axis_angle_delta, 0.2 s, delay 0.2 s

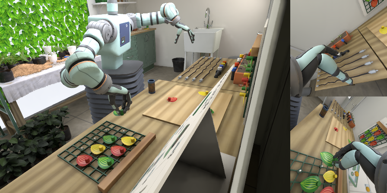R 280 -628 106, 0 1 -100, 69 72 1, 5, tips 13 28 104, 20 46 106, 6 46 105. L 467 -3 224, 0 0 -100, -100 0 0, 81, tips 13 10 103, 18 -89 104, 3 -90 105. Camera 500 -1109 412, -24 86 -45, 97 23 -7

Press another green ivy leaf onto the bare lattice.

right position: -0.2 -0.2 -5.4; rotation: -0.01 0.01 1.00 14.8; gripper: 0.0; thumb: 0.1 1.1 -0.3; index: -0.1 -0.6 -0.2; middle: 0.0 -0.5 -0.2
left position: 0.0 0.0 0.0; rotation: -0.80 -0.58 0.16 0.1
